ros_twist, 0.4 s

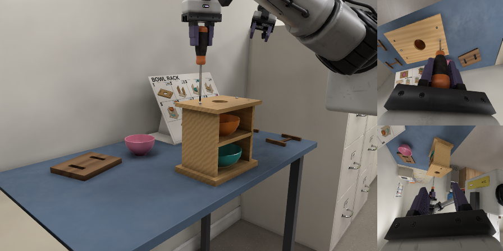R 452 -285 436, -11 67 -74, -90 -38 -21, 50. L 405 208 395, 0 0 -100, 54 84 0, 29. Base. Camera -71 915 368, 57 -79 -24, -81 -59 1

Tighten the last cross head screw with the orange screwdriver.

right_twist: {linear: {x: 0.000, y: 0.000, z: 0.000}, angular: {x: 0.00, y: 0.00, z: 0.00}}
right_gripper: {position: 0.050}
left_twist: {linear: {x: 0.000, y: 0.004, z: 0.000}, angular: {x: -0.01, y: 0.00, z: 2.07}}
left_gripper: {position: 0.000}
cmd_vel: {linear: {x: 0.000, y: 0.000}, angular: {z: 0.000}}
